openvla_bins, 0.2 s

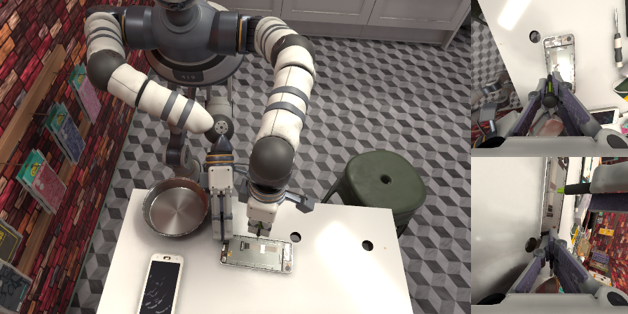R -29 168 769, 4 100 -4, 5 -4 -100, 0. L 52 139 713, -2 59 81, -27 78 -57, 10. Camera 745, 2 -59 -81

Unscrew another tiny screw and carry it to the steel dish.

128 128 128 128 128 128 0 128 128 128 128 79 60 1
